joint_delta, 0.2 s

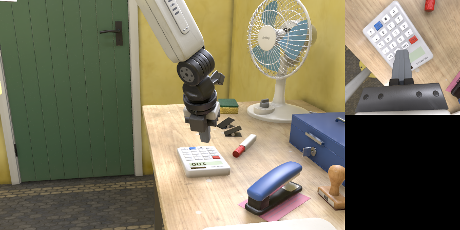R joints 1 52 98 -126 -27 -110, 611 62 75, 21 36 -91, 87 -50 1, 0. Camera 437 -625 352, 14 94 -30, 99 -14 0

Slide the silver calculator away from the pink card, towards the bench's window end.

R504520491517501478500
